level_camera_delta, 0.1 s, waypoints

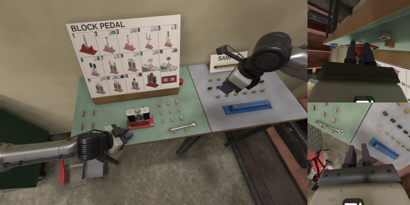R 267 402 296, -13 98 11, 64 0 77, 17. L -116 583 176, 55 70 44, -62 0 78, 19. Base. Head -8 60. Camera 605, 0 87 50, 100 0 0

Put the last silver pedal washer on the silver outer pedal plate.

R500500500500500500500 L500501501500499500499 B500500501
